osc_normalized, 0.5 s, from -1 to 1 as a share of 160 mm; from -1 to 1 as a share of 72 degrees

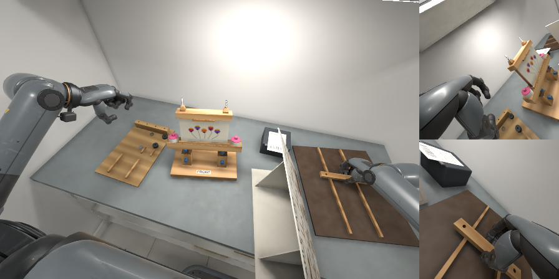R 634 -402 32, 0 0 -100, 98 20 -1, 17, tips 17 29 123, 25 63 124, 6 62 125, -14 61 121. L 471 431 299, 25 -8 -96, -91 32 -26, 19, tips 17 -21 108, 26 -71 109, 6 -43 74, -13 -40 67. Base. Head 17 49. Camera 125 23 684, 63 19 -75, 29 -96 0

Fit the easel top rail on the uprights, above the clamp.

[0.067, 0.231, 0.367, -0.001, -0.021, 0.007, 0.95, 0.000, 0.000, 0.000, 0.000, 0.000, 0.000, 0.000, 0.000, 0.000, 0.000, 0.000, 0.000, 0.000, 0.000, 0.000, 0.000, 0.000, 0.000, 0.60, 0.000, 0.000, 0.000, 0.000, 0.000, 0.000, 0.000, 0.000, 0.000, 0.000, 0.000, 0.000, 0.000, 0.000, 0.000, 0.000, 0.000]
